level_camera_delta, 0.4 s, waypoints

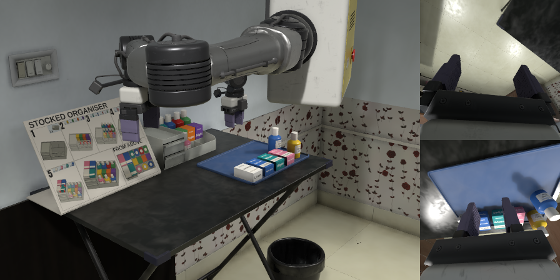R 87 574 1854, 0 100 0, 66 0 75, 41. L -158 358 1111, 0 100 0, 32 0 95, 94. Base. Camera 1467, 0 33 94, 100 1 0

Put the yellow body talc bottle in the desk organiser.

R653498498500501500500 L500500500
